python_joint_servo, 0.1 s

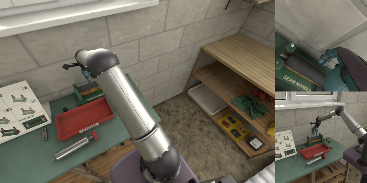R joints -12 55 -5 61 1 39 9, 723 113 155, -21 0 -98, 98 0 -21, 56, tips 15 11 124, 24 82 125, 7 83 125, -10 40 66, -21 39 59. Torso joints 763. Base. Camera 10 118 803, 55 -30 -78, -47 -88 0
arm.servo_j([-0.207, 0.963, -0.093, 1.073, 0.016, 0.675, 0.158])
arm.gripper.move(0.056)
arm.move_thumb(0.015, 0.011, 0.124)
arm.move_index(0.024, 0.082, 0.125)
arm.move_middle(0.007, 0.083, 0.125)
arm.move_ring(-0.010, 0.040, 0.066)
arm.move_little(-0.021, 0.039, 0.059)
torso.move(0.763)
base.move(0.000, 0.000, 0.000)

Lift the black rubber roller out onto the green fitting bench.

arm.servo_j([-0.205, 1.009, -0.091, 1.081, 0.017, 0.621, 0.159])
arm.move_ring(-0.010, 0.040, 0.065)
